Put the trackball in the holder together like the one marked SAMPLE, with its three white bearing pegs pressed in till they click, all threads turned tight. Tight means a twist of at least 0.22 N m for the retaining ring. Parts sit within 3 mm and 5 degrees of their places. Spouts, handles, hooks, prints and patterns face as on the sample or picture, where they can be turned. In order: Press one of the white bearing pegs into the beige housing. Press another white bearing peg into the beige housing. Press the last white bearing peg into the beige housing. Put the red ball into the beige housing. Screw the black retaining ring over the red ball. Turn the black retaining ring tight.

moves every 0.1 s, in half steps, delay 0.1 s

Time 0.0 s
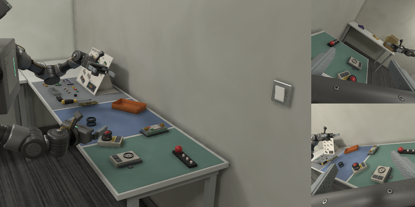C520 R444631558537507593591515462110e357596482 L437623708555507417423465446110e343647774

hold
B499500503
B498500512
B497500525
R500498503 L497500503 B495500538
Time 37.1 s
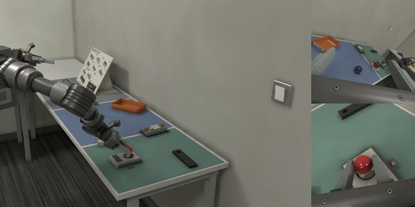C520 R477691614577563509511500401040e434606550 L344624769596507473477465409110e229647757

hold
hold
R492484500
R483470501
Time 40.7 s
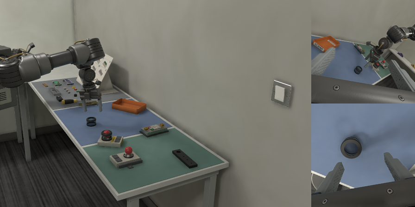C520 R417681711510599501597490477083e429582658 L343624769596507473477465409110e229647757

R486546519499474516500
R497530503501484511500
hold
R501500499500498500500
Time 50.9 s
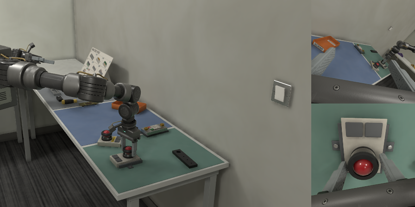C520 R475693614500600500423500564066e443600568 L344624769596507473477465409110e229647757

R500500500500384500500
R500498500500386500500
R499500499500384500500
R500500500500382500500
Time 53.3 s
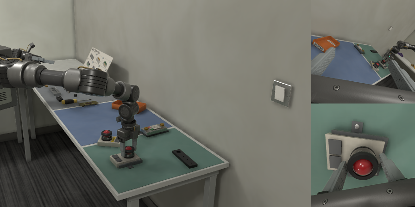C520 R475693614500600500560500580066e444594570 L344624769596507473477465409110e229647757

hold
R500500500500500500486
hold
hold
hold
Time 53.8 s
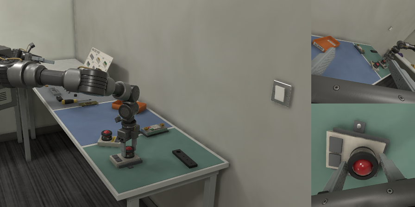C520 R475693614500600500557500582059e444594570 L344624769596507473477465409110e229647757

hold
hold
R499498501500500500496
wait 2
R500500500500528500500
R500500500500558500500
R500500500500584500500e500498500
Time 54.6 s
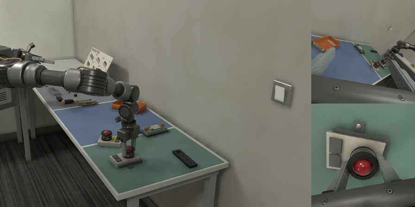C520 R475693614500600500563500578055e444594570 L344624769596507473477465409110e229647757

R500500500500602500500
R500500500500612500500
R500500500500614500500
R500500500500614500500
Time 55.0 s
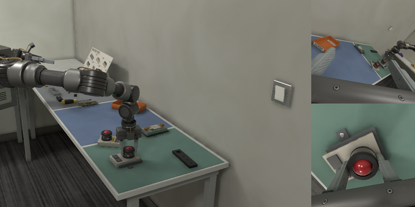C520 R475693614500600500598500521055e444595570 L344624769596507473477465409110e229647757

R500500500500614500500
R501500501500616500500
R501500501500614500500e500500500
R501500501500612500500
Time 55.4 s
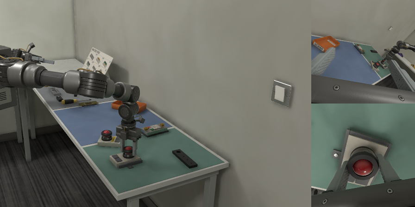C520 R475693614500600500582500442055e444597569 L343624769596507473477465409110e229647757

R501500501500612500500
R501500501500614500500
R500500500500496500500
hold
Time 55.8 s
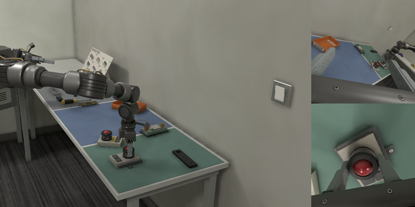C520 R475693613500600500517500401056e443597569 L344623769596507473477465409110e229647757

hold
hold
hold
R499500501500522500500
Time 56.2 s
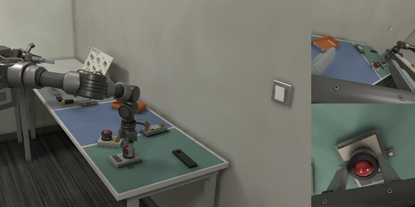C520 R475693614500600500537500407055e443597569 L344624769596507473477465409110e229647757

R499500501500544500500
R500500500500552500500
R500500500500546500500
R500500500500534500500
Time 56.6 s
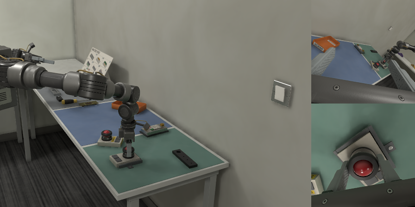C520 R475693613500600500511500401056e443598569 L344624769596507473477465409110e229647757

R497500503500524500500
R497500503500516500500
hold
hold
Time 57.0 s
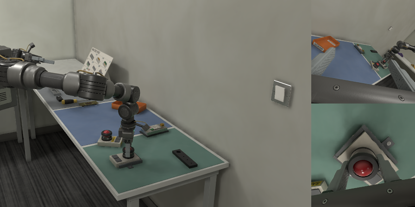C520 R475693613500600500497500400055e443598568 L344623769596507473477465409110e229647757

R500500500500500500500
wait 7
R500500500500500500517
hold
hold
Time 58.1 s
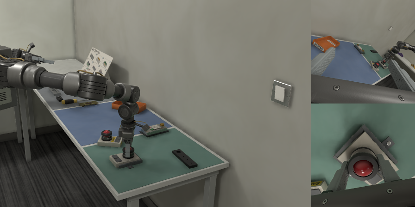C520 R475693613500600500498500400063e443598568 L344624769596507473477465409110e229647757

hold
hold
R500490500500502500500
R500474503
R500446500
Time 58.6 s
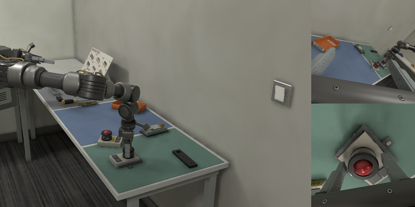C520 R475692613500600500497500400072e443598568 L344624769596507473477465409110e229647757

R501420490
R502420480
R501442472
R502462467
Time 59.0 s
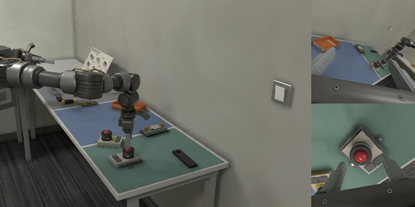C520 R475677611501600500497500400072e442595564 L343624769596507473477465409110e229647757

R504468466e490478478 Le500500500
R505468467e488470481
R504468469e488470481
R500476473e489478485
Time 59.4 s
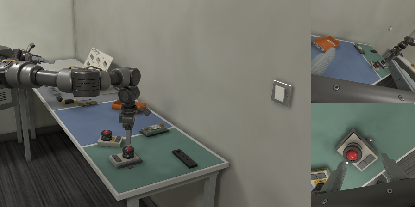C520 R476671604500600500497500400072e439591559 L344624769596507473477465409110e229647757

R502486486e494484492
Re499494499
hold
hold
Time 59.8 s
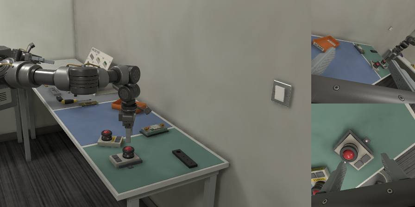C520 R476668601500600500497500400072e438588557 L344624769596507473477465409110e229647757

hold
hold
hold
hold
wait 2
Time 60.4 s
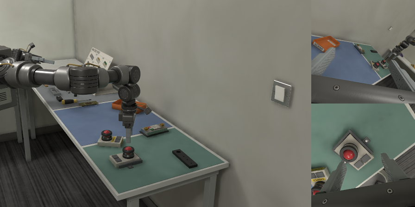C520 R476668601500600500497500400072e438588557 L344624769596507473477465409110e229647757

R499500499
hold
hold
hold
hold
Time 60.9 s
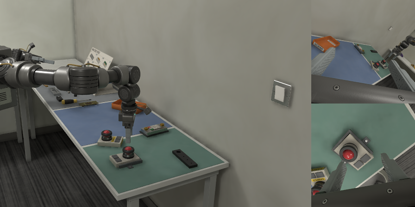C520 R476668601500600500497500400072e438588557 L344624769596507473477465409110e229647757

hold
hold
hold
hold
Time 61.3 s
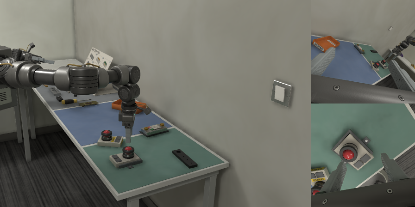C520 R476668601500600500497500400072e438588557 L344624769596507473477465409110e229647757

done
